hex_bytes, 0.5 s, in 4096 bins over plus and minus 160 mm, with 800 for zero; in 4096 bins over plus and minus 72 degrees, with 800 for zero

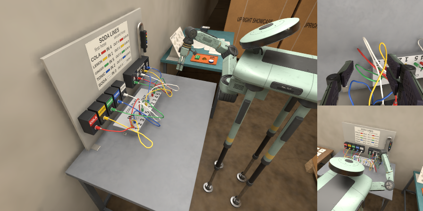R 161 636 1158, -22 97 -13, -36 -21 -91, 60. Base. Camera 915, -1 66 75, 100 1 0

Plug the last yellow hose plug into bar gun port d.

89F7FC7DE8008008007FA800800800
